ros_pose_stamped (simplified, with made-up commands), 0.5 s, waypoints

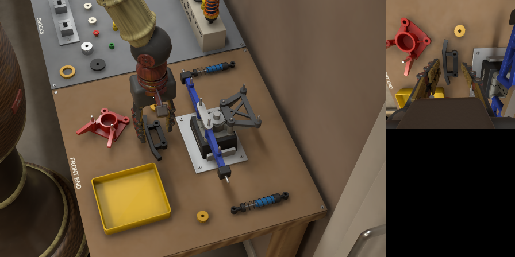R 550 -26 42, 0 0 -100, 89 46 0, 55. Camera 738 -822 1191, -7 57 -82, 99 15 2
pose: {position: {x: 0.5502, y: -0.0263, z: 0.0417}, orientation: {x: 0.521, y: 0.854, z: -0.001, w: 0.001}}
gripper: {position: 0.0549}

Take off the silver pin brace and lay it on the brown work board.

pose: {position: {x: 0.5807, y: -0.0244, z: 0.1382}, orientation: {x: 0.525, y: 0.851, z: 0.000, w: -0.002}}
gripper: {position: 0.0289}
